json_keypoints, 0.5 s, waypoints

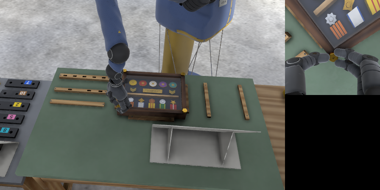R 128 -897 62, 0 0 -100, 100 0 0, 11, tips 0 -19 158, 15 13 160, -15 16 160. Base. Camera 735 -1365 1094, -43 46 -78, 72 69 1
{"arm": {"points": [128.4, -897.3, 181.5, 113.0, -896.8, 61.5, 143.7, -896.7, 61.5], "thumb": [0.0, -18.6, 158.1], "index": [15.2, 13.0, 160.3], "middle": [-15.2, 16.3, 160.3]}, "base": [0.0, 0.0, 0.000]}

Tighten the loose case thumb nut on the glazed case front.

{"arm": {"points": [130.4, -896.0, 183.5, 121.1, -890.5, 63.6, 138.5, -900.3, 63.5], "thumb": [0.0, -6.2, 150.8], "index": [15.2, 2.5, 153.5], "middle": [-15.2, 2.5, 152.3]}, "base": [0.3, 0.0, 0.000]}
